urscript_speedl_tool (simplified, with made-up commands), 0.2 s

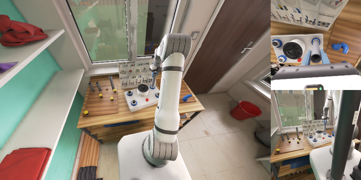R 185 557 673, 0 100 1, 92 0 40, 31. Base. Head -12 49. Camera 790, 0 75 66, 100 0 0

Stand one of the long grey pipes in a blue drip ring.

speedl(in_tool([0.000, 0.000, 0.000, 0.00, 0.00, 0.00]), a=5)
rq_move(153)
set_base([0.000, 0.000, 0.00])
set_head([0.00, 0.00])
